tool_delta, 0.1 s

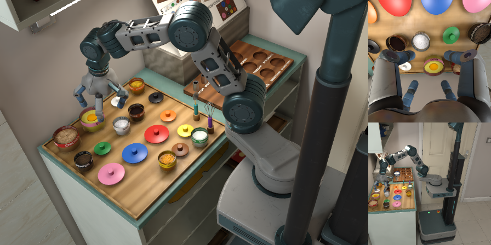R -335 883 964, -17 98 13, -98 -17 -5, 96, tips 0 -58 158, 58 0 157, 0 58 157, -57 0 157. Base. Camera 1838, -5 72 70, 100 7 0

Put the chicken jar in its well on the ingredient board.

R521550511498499499501t500500500i500500500m500501500r499500500 B500500500
